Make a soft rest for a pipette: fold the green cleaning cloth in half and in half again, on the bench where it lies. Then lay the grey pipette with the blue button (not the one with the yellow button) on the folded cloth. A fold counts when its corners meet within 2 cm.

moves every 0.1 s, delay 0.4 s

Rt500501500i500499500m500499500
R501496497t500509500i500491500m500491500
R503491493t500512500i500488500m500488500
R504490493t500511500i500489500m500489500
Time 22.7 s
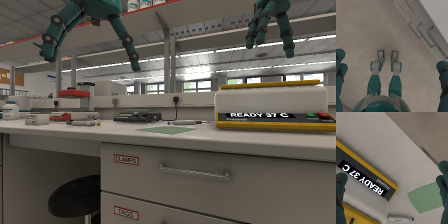C499 R568461336499600500410499457126t500425646i512574647m488574647e613423279 L469473320500600500590500543126t500575645i512426647m488426647e420434267

Rt500508499i500490499m500490499
Rt500506500i500489500m500489500
Rt500506500i500489500m500489500
Rt500506500i500488500m500488500
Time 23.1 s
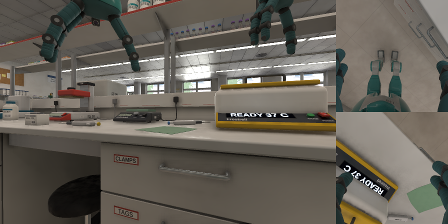C499 R569459334499600500410499457115t500433646i512565647m488565647e613423278 L469473320500600500590500543126t500575645i512426647m488426647e420434267

Rt500507500i500489500m500489500
Rt500508500i500489500m500489500
Rt500508500i500488500m500488500
Rt500509500i500488500m500488500
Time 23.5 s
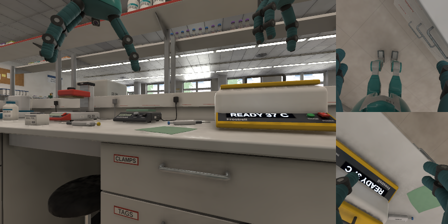C499 R570458334499600500410499457090t500443646i512551647m488551647e613423277 L469473320500600500590500543126t500575645i512426647m488426647e420434267

Rt500509500i500488500m500488500
Rt500509500i500495500m500495500
Rt500511500i500496500m500496500
Rt500512500
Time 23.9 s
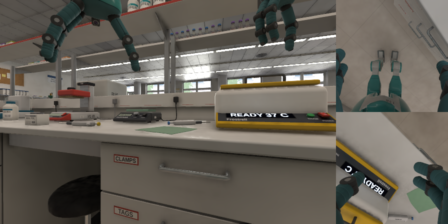C499 R570458334499600500410499457071t500451646i512539647m488539647e613423277 L469473320500600500590500543126t500575645i512426647m488426647e420434267

Rt500503499i500495499m500495499
Rt500501500i500499500m500499500
Rt500504499i500497499m500497499
R501501500500500501500t500512498i500494499m500494499
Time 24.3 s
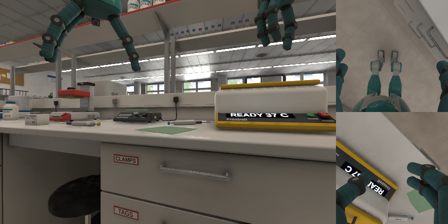C499 R570458334499600500410499457048t500464646i512529647m488529647e613423277 L469473320500600500590500543126t500575645i512426647m488426647e420434267

R502502501500500502500t500504500i500501500m500501500
R503503502500500502500
R505504503500500503500
R505505503500500504500e511514505
R504507504500499505500t500499500e512518507
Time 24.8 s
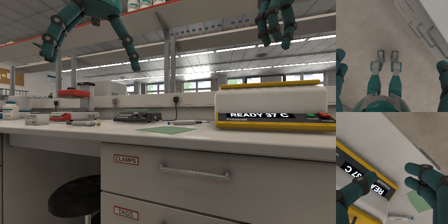C499 R570458334499600500410499457039t500469645i512526646m488526646e613423277 L469473320500600500590500543126t500575645i512426647m488426647e420434267

R503509505500498506500e511519508
R501510506500497506500e511520510
R498511507500497506500e509521512
R494512507499496506500e507522515
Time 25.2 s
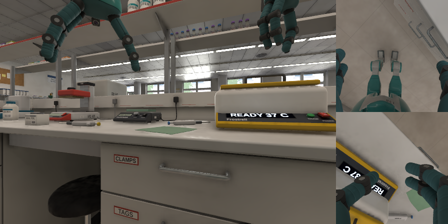C499 R571460335494600500410495457038t500472645i512527646m488527646e617427278 L469473320500600500590500543126t500575645i512426647m488426647e420434267

R490513508499495506500e504522518
R485512509500493505500e501521520
R481512509500492504500e497520523
R477511508499492504500e493518525
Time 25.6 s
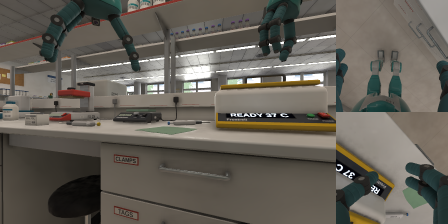C499 R571463337486599500412488454038t500472645i512527646m488527646e621436282 L469473320500600500590500543126t500575645i512426647m488426647e420434267

R474511508499493502500e489516526
R471511507500492501500e485512527
R468511506500492499500e483507525
R467510505500493497500e479504526
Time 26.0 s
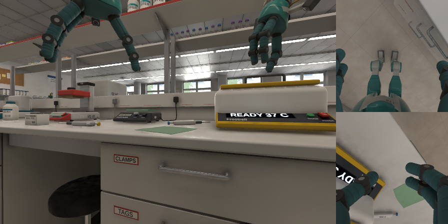C500 R562469341478597497419480445038t500472645i512527646m488527646e618445293 L466474319500600500589500545126t500575645i512426647m488426647e417434266

R467508503500493496500e477500524
R468508502501493495500e476495521
R470506501502494494500e476492518
R473505500503495493500e477491515
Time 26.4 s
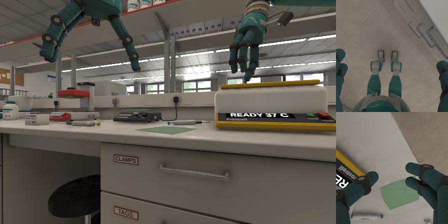C500 R548474344477597493427478435038t500472645i512527646m488527646e613450304 L466474319500600500589500545126t500575645i512426647m488426647e417435266

R476503499503496493500e479491512
R480501499503497494500e481490509
R484500499503497495500e483490507
R487500499504497495500e486491505
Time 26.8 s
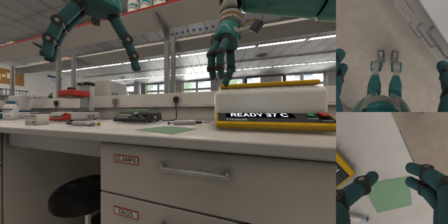C499 R539477345485599493432484429038t500472645i512527646m488527646e606449312 L469473320500600500590500543126t500575645i512426647m488426647e420434267

R490500499503498496500e489492503
R493500499502499497500e492494502
R496499500
hold
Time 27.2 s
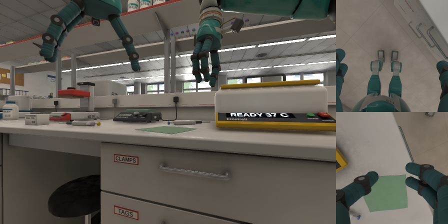C499 R530478344495600496435494424038t500472645i512527646m488527646e597444317 L469473320500600500590500543126t500575645i512426647m488426647e420434267

hold
hold
R497500505500492500500
R493500511500484500500
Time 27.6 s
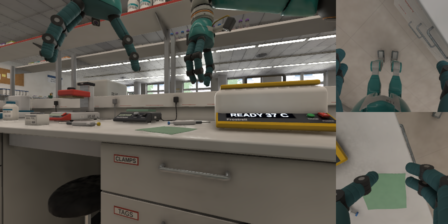C499 R527478344500600500436500423038t500472645i512527646m488527646e593442318 L469473320500600500590500543126t500575645i512426647m488426647e420434267

R489500516500477500500
R487500518500472500500
R486500520500470500500
R486501520500470500500
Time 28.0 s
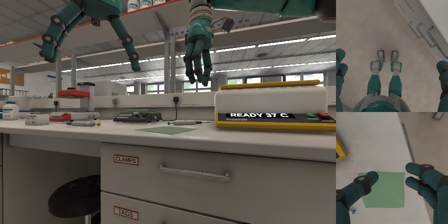C500 R522478345500600500441500419038t500472645i512527646m488527646e589442320 L466474319500600500589500545126t500575645i512426647m488426647e417435266

R487501520500470500500
R487502519500469500500e481500506
R487505519500469501500
R487507518501469501500
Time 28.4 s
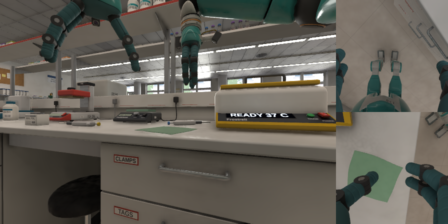C499 R520478354500600500480500402038t500472645i512527646m488527646e585443323 L469473320500600500590500543126t500575645i512426647m488426647e420434267

R486515521501469500500
R484523524500470500500
R484531524500472500500
R486534521501474500500
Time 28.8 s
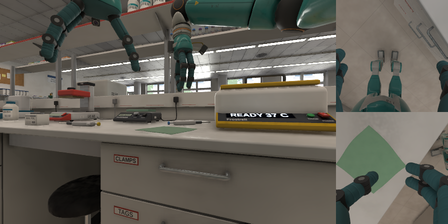C499 R514479362500600499526499403038t500472645i512527646m488527646e577444326 L469473320500600500590500543126t500575645i512426647m488426647e420434267

R490528515501479500500
R493519510500485500500
R496510505
R499504502500498501500
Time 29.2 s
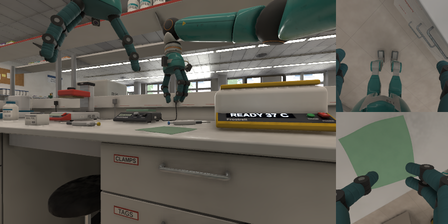C499 R508490372500600499564499424038t500472645i512527646m488527646e568449329 L469473320500600500590500543126t500575645i512426647m488426647e420434267

R500500500
hold
hold
hold
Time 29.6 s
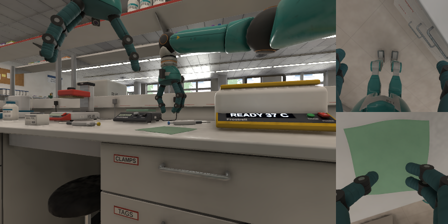C499 R505498376500600499577499437038t500472645i512527646m488527646e563453331 L469473320500600500590500543126t500575645i512426647m488426647e420434267

R499512500500499500500
R497524499500497500500
R497528499500497499500
R497524499500497500500
R498517499500498500500
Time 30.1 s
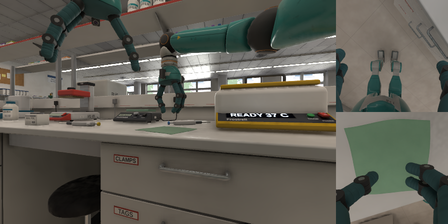C499 R505497376500600499577500437038t500472645i512527646m488527646e563454331 L469473320500600500590500543126t500575645i512426647m488426647e420434267

R500510499
R500508500
R500508501
R500505500
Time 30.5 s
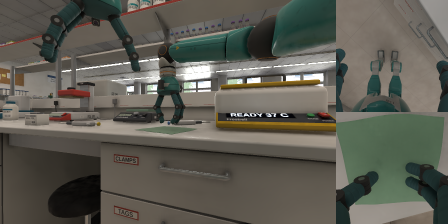C499 R504508376500600499580500440038t500472645i512527646m488527646e564458332 L469473320500600500590500543126t500575645i512426647m488426647e420434267

hold
hold
Rt500503500i500496500m500496500
R500503500t500504500
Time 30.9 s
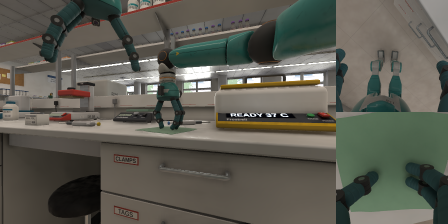C499 R504512376500600500580500441038t500472645i512527646m488527646e564460332 L469473320500600500590500543126t500575645i512426647m488426647e420434267

Ri500496500m500496500
Rt500500501i500500501m500500501
Rt500503500i500498500m500498500
Rt500506498i500495499m500495499
Rt500507498
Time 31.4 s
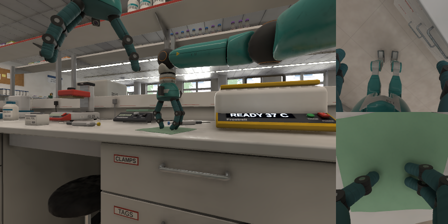C500 R499512375500600500581500442036t500473645i512526646m488526646e561460333 L466474319500600500589500545126t500575645i512426647m488426647e417435266

Ri500495499m500495499
Rt500503500
Rt500502500i500497500m500497500
Rm500499500
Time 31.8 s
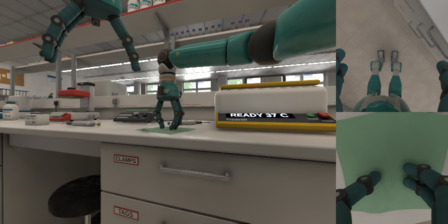C500 R499512375500600500581500442029t500477645i512523646m488523646e561460333 L466474319500600500589500545126t500575645i512426647m488426647e417435266

Rt500500501i500499501
Rt500499501i500500501m500501501
Rt500500501m500500501
Rt500503500i500498500m500497500
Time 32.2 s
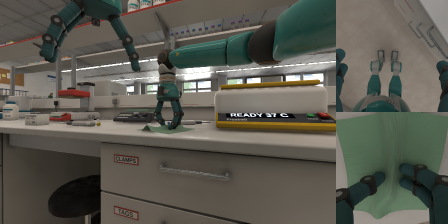C500 R499512375500600500581500442018t500482644i512518645m488518645e561460333 L466474319500600500589500545126t500575645i512426647m488426647e417435266

Ri500497499
Rt500504499i500496499m500496499
hold
Ri500497500m500497500
Rt500502500
hold
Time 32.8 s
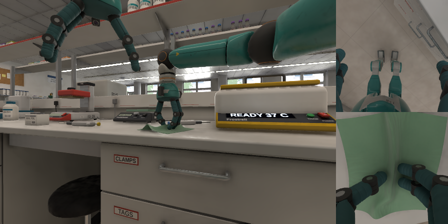C500 R499512375500600500581500442014t500485644i512516645m488516645e561460333 L466474319500600500589500545126t500575645i512426647m488426647e417435266

Rt500502500i500498500m500499500
Rt500502500m500498500
hold
Ri500498500
Rt500501500m500498500
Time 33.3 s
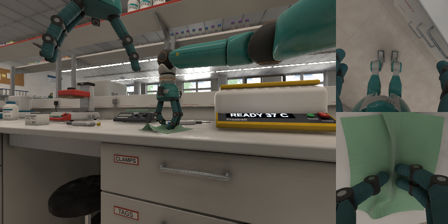C500 R499513375500600500581500442008t500488643i512512645m488512645e561461333 L466474319500600500589500545126t500575645i512426647m488426647e417435266

Rt500501500
Rt500502500i500499500
Ri500499500
Rm500499500
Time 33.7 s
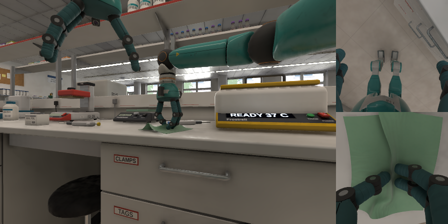C500 R499513375500600500581500442004t500489643i512511645m488511645e561461333 L466474319500600500589500545126t500575645i512426647m488426647e417435266

Rt500501500i500498500
Rm500499500
Rt500501500m500499500
Rm500499500
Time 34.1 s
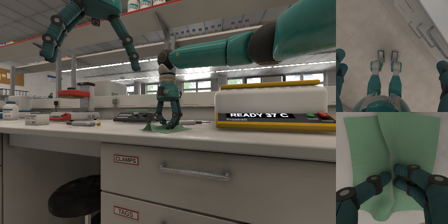C500 R499513375500600500581500442001t500491643i512509645m488509645e561461333 L466474319500600500589500545126t500575645i512426647m488426647e417435266

Rt500502500m500499500
Rm500499500
Ri500498500
Rm500499500
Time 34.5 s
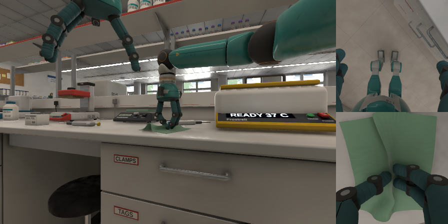C500 R499513375500600500581500442000t500491643i512508645m488508645e561461333 L466474319500600500589500545126t500575645i512426647m488426647e417435266

hold
Rm500498500
hold
Rt500502500i500498500
Rt500503499
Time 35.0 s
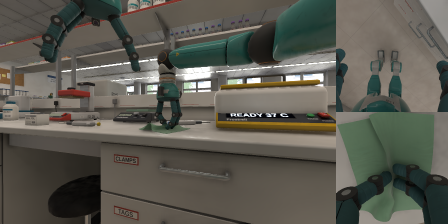C499 R503512376500600500580500441000t500492644i512508645m488508645e565460332 L469473320500600500590500543126t500575645i512426647m488426647e420434267

hold
Ri500497499m500498499
hold
R501499500500500500500
R501488500501500501500
R501477500502500503500
R500471499503500504500
R499471500503500504500
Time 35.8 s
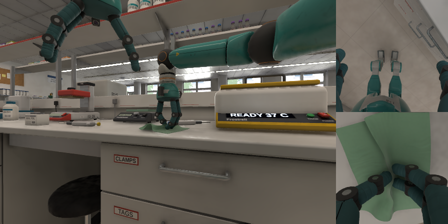C500 R499512375500600500581500442000t500492644i512507645m488507645e561460333 L466474319500600500589500545126t500575645i512426647m488426647e417435266

R496472503503500505500e503485496
R491476507504500506500e499487497
R483483513506500508500e494496500
R476491517507500509500e491502501
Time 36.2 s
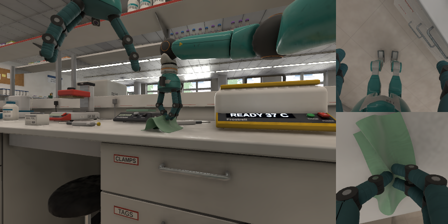C500 R499503375495600503581506442000t500493644i512507645m488507645e563457332 L466473319500600500589500545126t500575645i512426647m488426647e417434266

R474497519507500509500
R475498519506500508500
R478498516506500507500
R484498512505500506500
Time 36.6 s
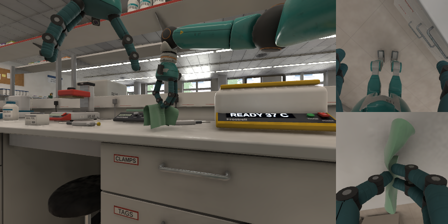C500 R495494379487599509580516443000t500493644i512507645m488507645e562453331 L466473319500600500589500545126t500575645i512426647m488426647e418434266

R492499506
hold
hold
R500500500
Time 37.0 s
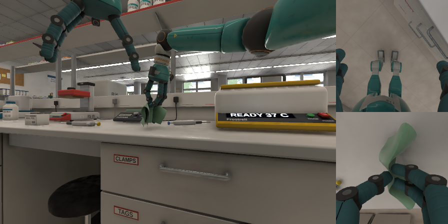C499 R488492387475595518577531443000t500493644i512507645m488507645e561454331 L469473320500600500590500543126t500575645i512426647m488426647e420434267

hold
hold
hold
hold
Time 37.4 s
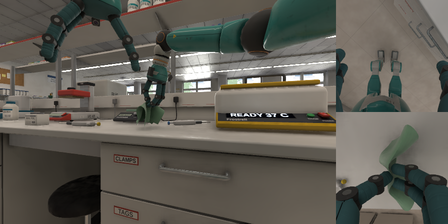C499 R486492388473594520576534444000t500493644i512507645m488507645e560454332 L469473320500600500590500543126t500575645i512426647m488426647e420434267

hold
hold
hold
hold
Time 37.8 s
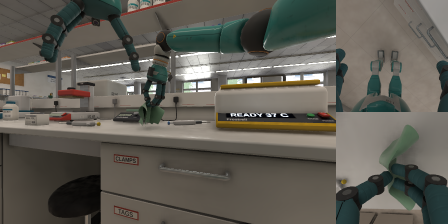C499 R486492389473594520576534444000t500493644i512507645m488507645e560454332 L469473320500600500590500543126t500575645i512426647m488426647e420434267

hold
hold
R507507496505500506500
R514514491509500511500
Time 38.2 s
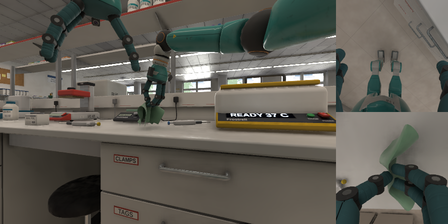C499 R486492389473594520576534444000t500493644i512507645m488507645e560454332 L469473320500600500590500543126t500575645i512426647m488426647e420434267

R519518488508500511500
R519518487506500509500
R518518486504500507500
R519517485504500506500
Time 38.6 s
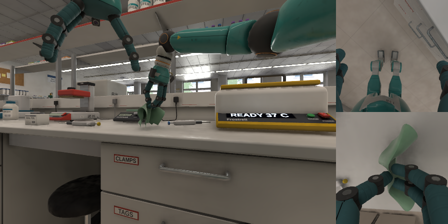C499 R488494387467591525574541446000t500493644i512507645m488507645e564455331 L469473320500600500590500543126t500575645i512426647m488426647e421434267

R520517486504500505500
R520517486504500505500
R519517487504500505500
R518515487503499505500
